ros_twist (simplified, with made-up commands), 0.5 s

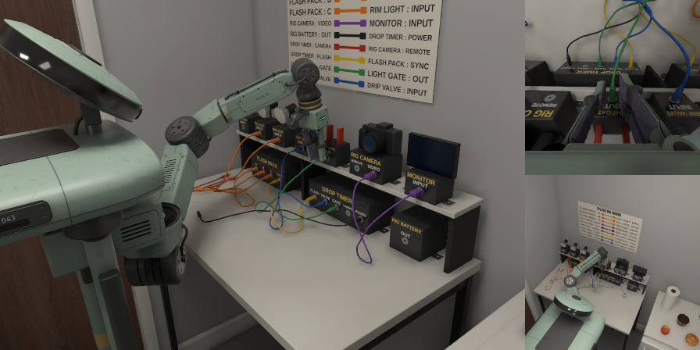R 779 103 215, 19 0 -98, -2 100 0, 22. Base. Camera 4 -787 630, 50 78 -37, 83 -56 -6

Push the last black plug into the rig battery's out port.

twist: {linear: {x: -0.159, y: 0.096, z: -0.005}, angular: {x: 0.00, y: 0.02, z: 0.20}}
gripper: {position: 0.022}
cmd_vel: {linear: {x: 0.000, y: 0.000}, angular: {z: 0.000}}
